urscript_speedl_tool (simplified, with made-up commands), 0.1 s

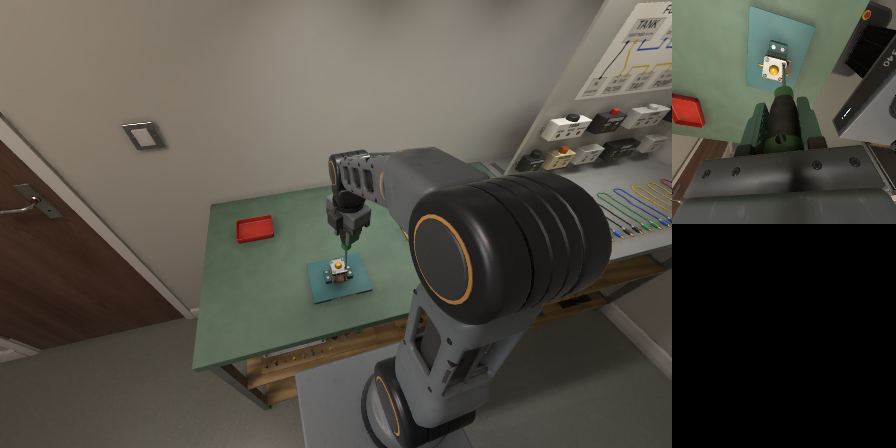R 27 480 415, 0 100 0, 63 0 -77, 31. Base. Head -15 47. Camera 715, 0 73 68, 100 0 0

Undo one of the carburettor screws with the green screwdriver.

speedl(in_tool([0.005, 0.005, -0.001, 0.00, -0.03, -2.23]), a=5)
rq_move(192)
set_base([0.000, 0.000, 0.00])
set_head([0.00, 0.00])
